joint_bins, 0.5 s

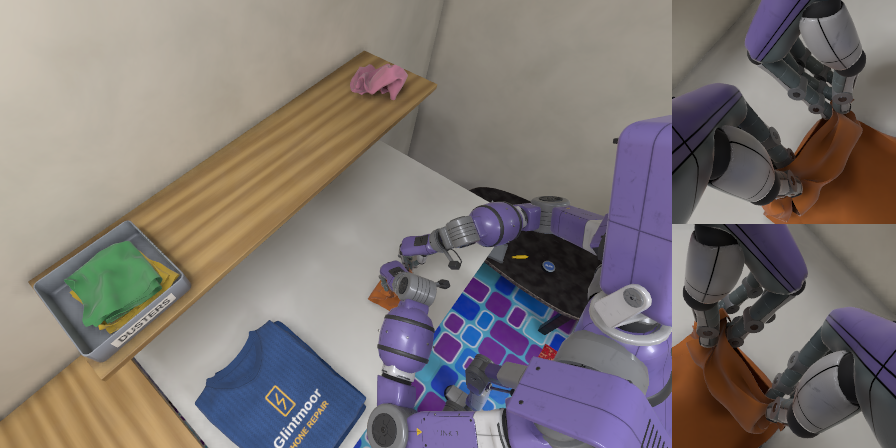R joints 59 39 -56 119 31 -74 41, 453 -67 866, -4 3 -100, 92 39 -3, 0, tips 16 39 124, 22 51 126, 4 47 125, -13 47 121. L joints 62 31 -60 116 30 -76 39, 448 13 865, -5 -2 -100, -87 48 3, 0, tips 16 -40 125, 22 -53 127, 7 -53 126, -12 -47 121. Torso joints 452. Base. Camera 305 451 1826, 36 -42 -83, -76 -65 0

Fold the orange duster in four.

107 135 124 141 107 133 142 0 128 128 128 128 128 128 128 128 128 128 128 128 112 132 121 136 114 135 131 0 128 128 128 128 128 128 128 128 128 128 128 128 128 128 128 128
